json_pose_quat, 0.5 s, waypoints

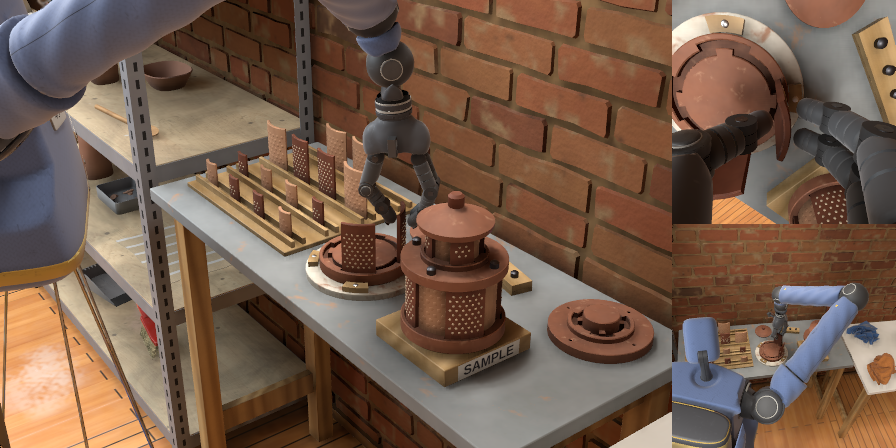R 710 -179 118, 7 -3 -100, 92 -39 8, 20, tips 0 -22 177, 15 21 179, -15 20 178. Base. Camera 332 -1576 826, 16 88 -45, 98 -20 -3
{"arm": {"position": [0.710, -0.179, 0.118], "rotation": [0.032, 0.834, 0.551, 0.022], "gripper": 0.020, "thumb": [0.000, -0.022, 0.177], "index": [0.015, 0.021, 0.179], "middle": [-0.015, 0.020, 0.178]}, "base": [0.000, 0.000, 0.000]}

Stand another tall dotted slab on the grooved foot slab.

{"arm": {"position": [0.699, -0.134, 0.177], "rotation": [0.036, 0.912, 0.409, 0.016]}}
